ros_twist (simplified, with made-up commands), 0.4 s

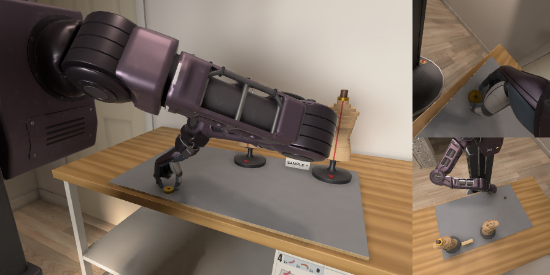R 316 -86 26, 0 0 -100, -7 100 0, 20, tips 13 17 104, 13 61 105, 5 37 62, -8 34 55, -18 33 50. Base. Camera -207 -421 360, 87 37 -31, 39 -92 -1

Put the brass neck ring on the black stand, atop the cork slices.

twist: {linear: {x: 0.000, y: 0.000, z: -0.008}, angular: {x: 0.00, y: 0.00, z: 0.00}}
gripper: {position: 0.012}
thumb: {thumb_x: 0.000, thumb_y: 0.005, thumb_z: 0.000}
index: {index_x: 0.000, index_y: -0.011, index_z: -0.001}
middle: {middle_x: 0.000, middle_y: 0.000, middle_z: 0.000}
ring: {ring_x: 0.000, ring_y: 0.000, ring_z: 0.000}
little: {little_x: 0.000, little_y: 0.000, little_z: 0.000}
cmd_vel: {linear: {x: 0.000, y: 0.000}, angular: {z: 0.000}}
